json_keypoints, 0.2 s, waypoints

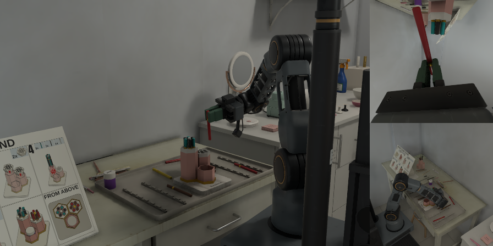R 424 -80 226, 39 90 -20, -91 35 -23, 9. Base. Camera -386 956 537, 65 -72 -25, -75 -66 -2
{"arm": {"points": [377.3, -187.7, 249.9, 437.4, -84.7, 229.8, 411.0, -74.7, 223.2]}, "base": [0.0, 0.0, 0.000]}

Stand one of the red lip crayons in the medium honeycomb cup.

{"arm": {"points": [373.6, -159.5, 232.3, 450.7, -66.7, 227.4, 428.5, -52.2, 225.6]}, "base": [0.2, 0.0, 0.000]}
